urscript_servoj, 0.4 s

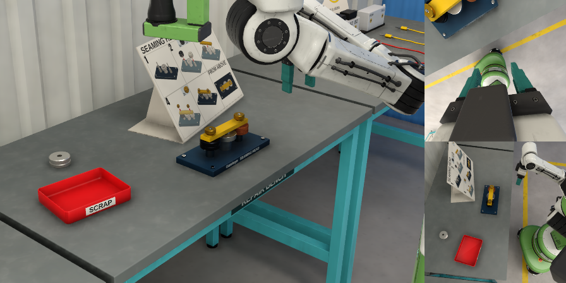R joints -34 -64 100 135 78 -115 18, 335 -398 236, 0 0 -100, -56 -83 0, 68. Torso joints 483. Base. Camera 28 1107 797, 30 -85 -43, -94 -34 1
servoj([-0.5969, -1.1213, 1.7484, 2.3620, 1.3600, -2.0086, 0.3228])
rq_move(70)
set_torso([0.483])
set_base([0.000, 0.000, 0.0000])

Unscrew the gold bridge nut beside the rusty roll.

servoj([-0.8277, -1.0532, 1.7553, 2.2310, 1.2440, -2.0167, 1.2236])
rq_move(130)
set_base([0.000, 0.000, 0.0002])
